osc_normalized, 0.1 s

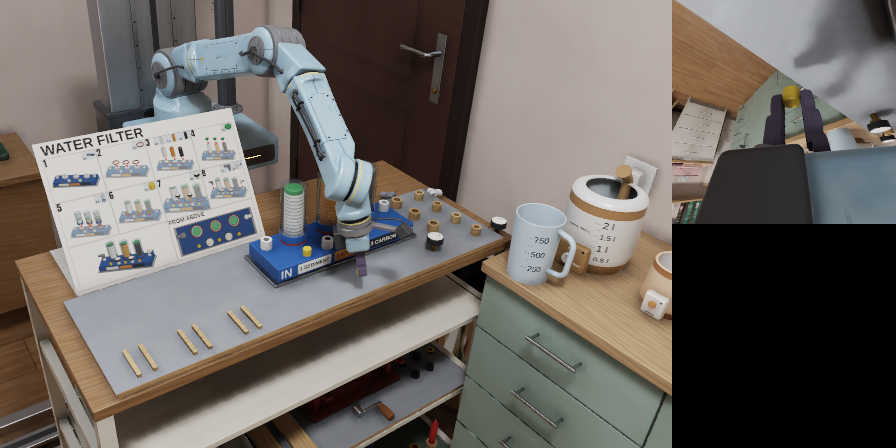R 751 59 871, 13 15 -98, -81 59 -2, 17. Base. Camera 1548 -616 1584, -69 52 -51, 58 81 5

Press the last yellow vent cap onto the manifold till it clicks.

[-0.066, 0.084, 0.077, -0.020, -0.001, 0.233, 1.00, 0.000, 0.000, 0.000]
